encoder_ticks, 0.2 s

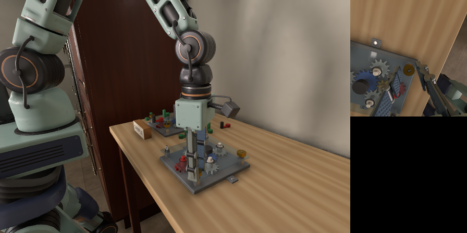R joints 26 28 -23 122 19 34 -1, 315 -289 63, 0 0 -100, -88 -47 0, 36. Torso joints 396. Base. Camera 61 -583 332, 52 79 -32, 82 -56 -4
2344,2363,1790,3432,2264,2433,2041,36,396,0,0,2048

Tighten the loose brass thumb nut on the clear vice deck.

2412,2351,1868,3433,2201,2424,1794,36,396,0,0,2048
